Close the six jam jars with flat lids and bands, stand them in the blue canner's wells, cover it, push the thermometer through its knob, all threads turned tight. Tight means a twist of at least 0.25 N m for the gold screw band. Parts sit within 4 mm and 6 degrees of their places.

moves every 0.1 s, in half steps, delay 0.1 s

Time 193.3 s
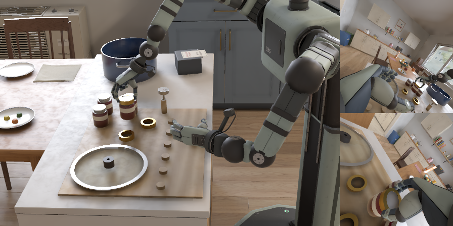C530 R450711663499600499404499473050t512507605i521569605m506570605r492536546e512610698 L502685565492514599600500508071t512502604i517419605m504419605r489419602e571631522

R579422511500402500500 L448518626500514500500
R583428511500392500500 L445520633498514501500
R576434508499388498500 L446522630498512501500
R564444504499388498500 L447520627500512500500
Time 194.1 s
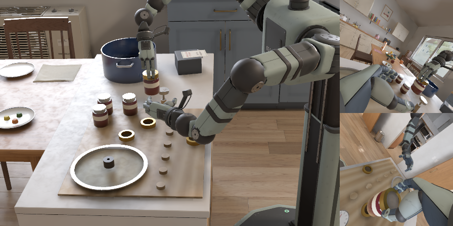C530 R472691665501600499526499403050t512507605i521569605m506570605r492536546e518604709 L480695620513514598599500487071t512502604i517419605m504419605r489419602e541643549

R503498498502388499500t504539489 L449520628500512500500
R505498497500388500500 L454518625500512500500
R506498498500390500500 L467516614498510501500
R506498498502390499500 L483514603498506501500
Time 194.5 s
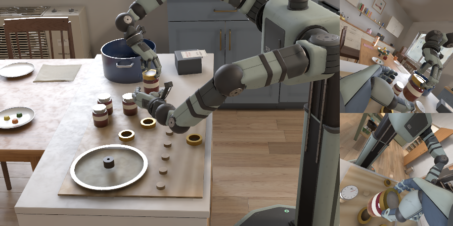C530 R471692665501600499582499443050t513507605i521569605m506570605r492536546e511612699 L471699643521513597598500478071t512502604i517419605m504419605r489419602e534653564

R505496497502396499500 L501510587
R505496497502404499500e491526427 L512508571500500500500
R506496498503426501500 L515504550
R506496498501452502500 L513502532
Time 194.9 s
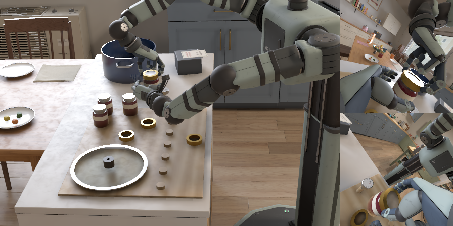C530 R471692665501600501598499518050t513507605i521569605m506570605r492536546e507618681 L471701662524514596597500476071t512502604i517419605m504419605r489419602e532660579

R504496500500478500500 L508500516
hold
hold
R504498500
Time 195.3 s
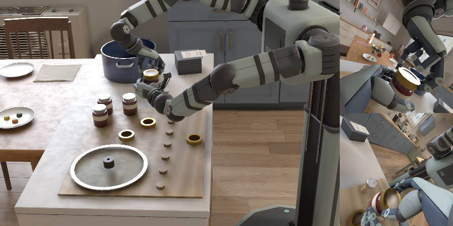C530 R471692665502600501596498528050t513507605i521569605m506570605r492536546e507619679 L471702664523514596597500477071t512502604i517419605m504419605r489419602e532660581

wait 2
R506496498 L505498497
R506498498 L505498497
R506498498
L505496497
hold
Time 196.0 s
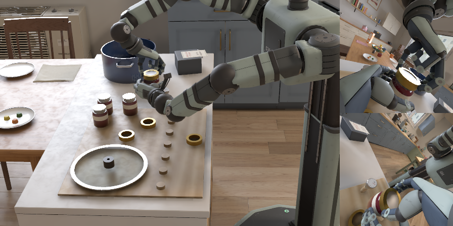C530 R472692665501600501596498527050t513507605i521569605m506570605r492536546e507619679 L472702664523514596597500477071t512502604i517419605m504419605r489419602e532659580

hold
Lt500495500i500503500m500503500r500502500
Rt505540489m499479494 Lt500494500i500504500m500505500r500504500
Lt500494500i500504500
Lt500494500i500504500m500505500r500504500
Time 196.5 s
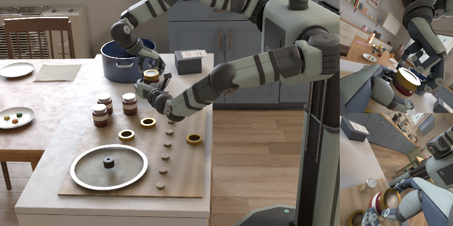C530 R472692665501600501596498527050t514507605i521569605m505570605r492536546e507618679 L472701664523514596597500477063t513498604i517422605m504422605r489421602e532659580

Lt500494500i500504500m500505500r500504500
Lt500494500i500504500m500505500r500504500
Lt500499500i500504500m499500500r500504500
Rt501540489 Lt500499500i501500500r500505500
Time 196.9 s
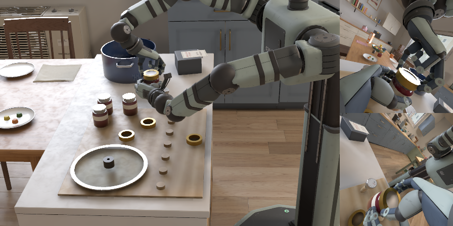C530 R472692665501600501596498527050t515507605i520569605m505570605r492536546e507618679 L472701664523514596597500477055t513493604i517426605m504426605r490426602e532659580

L504498500t501484499i500507500m500504499r500505500
Lt502468494i500516499m500510499
Lt503459488i499523497m501513498r500505499
Lr500506499
R506496498501510502500 L503498498500498500500t503460487i499523496m500514497
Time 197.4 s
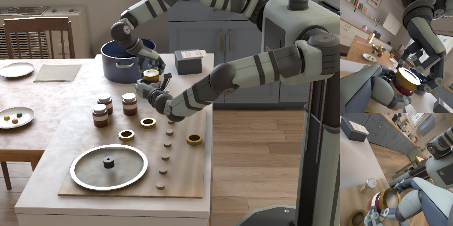C530 R472692665502600501596498527050t515507605i520569605m505570605r492536546e507619679 L472702664523514596597500477051t513491604i518428605m503427605r489428602e532659580

R506496498501530502500 L503498498500494500500
R506496498498558501500 L503496498500490500500m500514498
R506496498498584501500 L504496500500484500500m501513498r501506500
R504496500500600500500t501540489 L504496500500482500500
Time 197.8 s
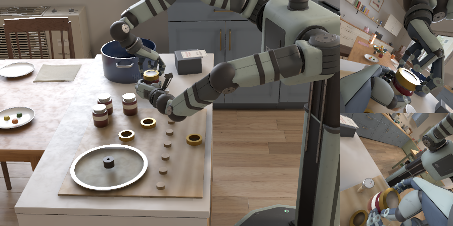C530 R472692665501600500600499498050t514507605i520569605m505570605r492536546e507617687 L472701664518514597598500481051t512491604i517428605m503428605r489428602e532657579

R506496498500604500500 L506498498500480500500
R505494497498606501500 L506496498500480500500
R505494497498606501500 L506496498500480500500
R505494497500606500500 L506496498501480502500
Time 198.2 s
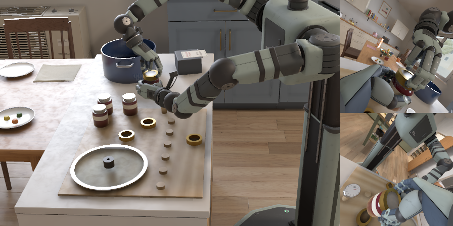C530 R472692665501600500572499430050t512507605i520569605m505570605r492536546e512609702 L472701664505514599600500495051t513491604i517428605m503428605r490429602e532653578

R504496500500606500500 L506498498501480502500
R504496500498604501500 L504498500500482500500
R503494498498606501500e546466549 L504498500500482500500
R503494498498606501500 L506498498500480500500
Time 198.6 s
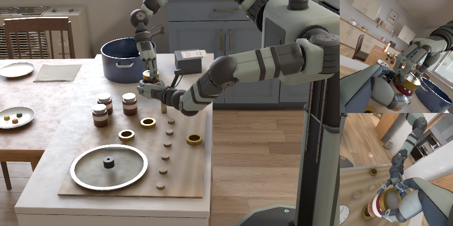C530 R472692665501600499505499400049t510507604i520569605m505570605r492536546e522600712 L472701664491514599600500509051t513491604i517428605m503428605r490429602e532652577

R503496498498606501500t506540489 L505498497500480500500
R503496498500604500500 L505498497500480500500
R503496498500606500500 L505500497502480499500
R502494499500606500500 L503500498500480500500
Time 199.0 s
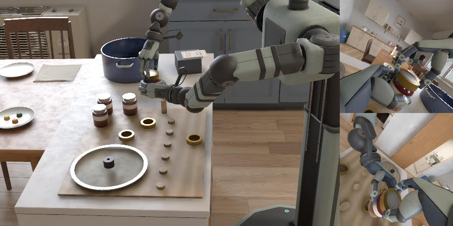C530 R472692664500600499434499424049t510508604i521569605m505571605r492536546e529593712 L472701664477514596597500523051t513491604i517428605m504428605r490429602e532652578

R502494499501602502500t507539489 L503500498500480500500
R503494498501600502500 L502500496500482500500
R505496497500600500500 L504500495500482500500
R505496497500602500500 L503500498500480500500
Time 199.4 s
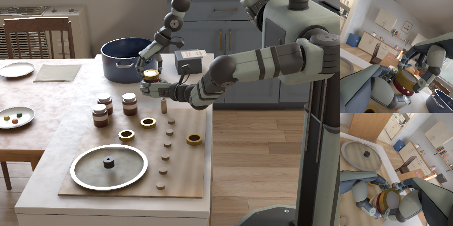C530 R472692664499600499401499488050t513508605i521569605m505571605r492536546e530587691 L473701664465514593594500535051t513492604i517429605m504428605r490429602e532653579

R506498498500604500500 L504500500500480500500
R506498501500604500500 L503500501501480502500
R506498501500606500500 L503500501501480502500
R504498500502600499500 L501500502500482500500
